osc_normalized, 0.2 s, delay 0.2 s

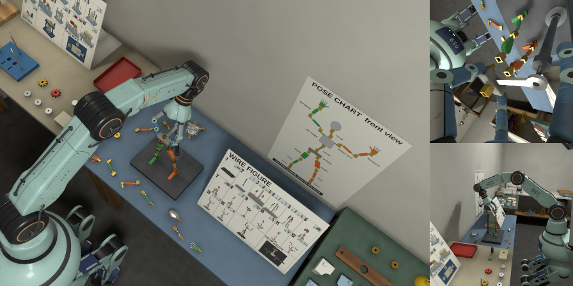R 465 -103 924, -53 -2 -85, 45 -85 -26, 94, tips 0 -35 145, 78 45 143, -34 20 147. Base. Camera -13 -545 2192, 40 21 -89, 62 -78 9

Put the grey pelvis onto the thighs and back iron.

[0.000, 0.000, -0.004, 0.000, 0.000, 0.000, -0.12, 0.000, 0.000, 0.000, 0.000, 0.000, 0.000, 0.000, 0.000, 0.000, 0.000, 0.000, 0.000]
